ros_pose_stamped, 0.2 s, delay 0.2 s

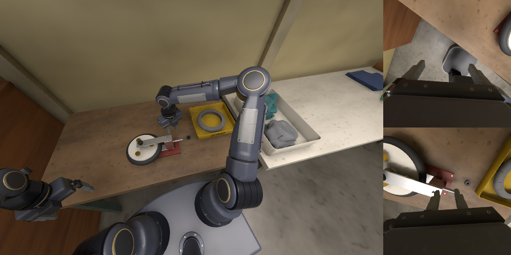R 452 -85 947, 0 1 -100, 28 -96 -1, 36. L 252 338 992, 0 0 -100, 36 -93 0, 110. Base. Camera 40 -27 1508, 55 -23 -80, -38 -92 0
right_pose: {position: {x: 0.4517, y: -0.0847, z: 0.9470}, orientation: {x: -0.990, y: -0.142, z: -0.002, w: 0.004}}
right_gripper: {position: 0.0356}
left_pose: {position: {x: 0.2520, y: 0.3378, z: 0.9916}, orientation: {x: 0.984, y: 0.181, z: 0.002, w: 0.001}}
left_gripper: {position: 0.1100}
base: {forward: 0.0000, left: 0.0000, turn_left: 0.000}

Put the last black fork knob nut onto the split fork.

right_pose: {position: {x: 0.4519, y: -0.1682, z: 0.8796}, orientation: {x: -0.877, y: -0.480, z: -0.001, w: 0.002}}
left_pose: {position: {x: 0.2519, y: 0.3375, z: 0.9915}, orientation: {x: 0.984, y: 0.181, z: 0.002, w: 0.001}}
